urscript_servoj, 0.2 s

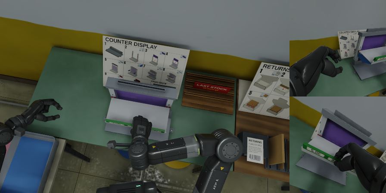R joints 138 23 -86 122 74 -97 113, 471 -13 198, 24 13 -96, 95 -22 21, 3, tips 14 39 124, 23 57 126, 6 57 125, -10 43 56, -22 42 51. L joints 121 83 -79 102 121 -56 19, 527 317 234, 10 -65 -75, -96 14 -24, 19, tips 15 -30 124, 24 -63 125, 6 -64 125, -10 -40 66, -21 -39 59. Torso joints 111. Base. Camera 224 -33 1163, 37 -2 -93, -2 -100 2
servoj([2.4100, 0.4001, -1.5086, 2.1359, 1.2891, -1.7011, 1.9687]) # right
rq_move(248) # right
set_thumb([0.014, 0.039, 0.124]) # right
set_index([0.023, 0.057, 0.126]) # right
set_middle([0.006, 0.057, 0.125]) # right
set_ring([-0.010, 0.043, 0.056]) # right
set_little([-0.022, 0.042, 0.051]) # right
servoj([2.1119, 1.4521, -1.3734, 1.7805, 2.1187, -0.9752, 0.3324]) # left
rq_move(204) # left
set_thumb([0.015, -0.030, 0.124]) # left
set_index([0.024, -0.063, 0.125]) # left
set_middle([0.006, -0.064, 0.125]) # left
set_ring([-0.010, -0.040, 0.066]) # left
set_little([-0.021, -0.039, 0.059]) # left
set_torso([0.111])
set_base([0.000, 0.000, 0.0000])

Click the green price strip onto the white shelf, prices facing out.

servoj([2.3997, 0.3993, -1.5171, 2.1463, 1.2760, -1.6988, 1.9806]) # right
rq_move(255) # right
set_thumb([0.022, 0.082, 0.097]) # right
set_index([0.019, 0.031, 0.113]) # right
set_middle([0.004, 0.034, 0.112]) # right
rq_move(205) # left
set_thumb([0.015, -0.029, 0.124]) # left
set_little([-0.021, -0.039, 0.060]) # left
set_base([0.000, 0.000, 0.0004])
